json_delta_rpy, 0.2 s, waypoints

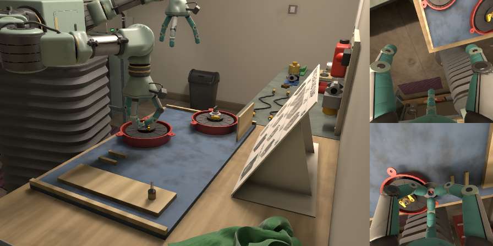R 477 -289 95, 0 -1 -100, -87 -50 0, 18, tips 0 -18 132, 15 7 132, -14 8 132. L 491 108 289, 0 0 -100, 0 -100 0, 142, tips 0 82 147, 71 -41 147, -71 -41 147. Base. Camera 767 -1119 452, -18 91 -37, 98 20 3

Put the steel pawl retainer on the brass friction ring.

{"right": {"position": {"x": -11.7, "y": 69.3, "z": -4.7}, "rotation": {"roll": 0.3, "pitch": 0.2, "yaw": 0.0}, "grip": 0.02, "thumb": {"thumb_x": 0.0, "thumb_y": 7.0, "thumb_z": -4.1}, "index": {"index_x": -12.0, "index_y": -4.9, "index_z": -8.0}, "middle": {"middle_x": 9.9, "middle_y": -6.0, "middle_z": -7.0}}, "left": {"position": {"x": -0.2, "y": 0.1, "z": 0.1}}, "base": {"forward": 0.1, "left": 0.0, "turn_left": 0.0}}
